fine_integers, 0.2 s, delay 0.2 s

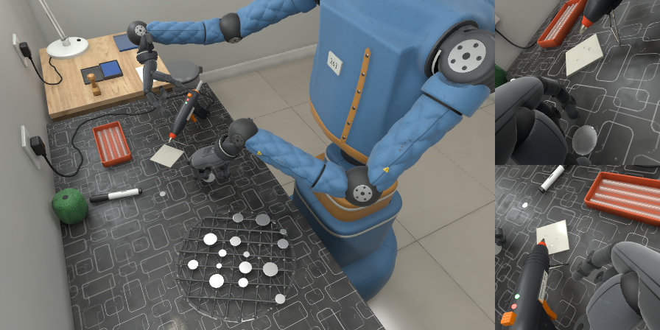R 536 -329 94, -61 53 -58, 78 28 -56, 49, tips 17 2 124, 28 91 125, 6 44 75, -13 40 67. L 532 -45 11, -1 0 -100, -81 59 1, 28, tips 17 -16 108, 27 -77 109, 6 -44 75, -13 -40 67. Camera 724 588 749, -30 -62 -73, -90 44 0
53574,-32903,9436,-14764,-16241,302,4907,1696,189,12396,2760,9111,12519,560,4382,7507,-1311,4034,6683,53248,-4505,1061,14152,-27990,-71,2829,1720,-1561,10756,2674,-7706,10897,560,-4375,7483,-1312,-4043,6663

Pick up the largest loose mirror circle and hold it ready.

53550,-32899,9451,-14761,-16236,302,4939,1705,165,12394,2743,9133,12516,560,4388,7536,-1316,4057,6669,53691,-4643,-473,14173,-28021,-14,2879,1720,-1506,10828,2647,-7714,10901,560,-4377,7494,-1314,-4043,6673
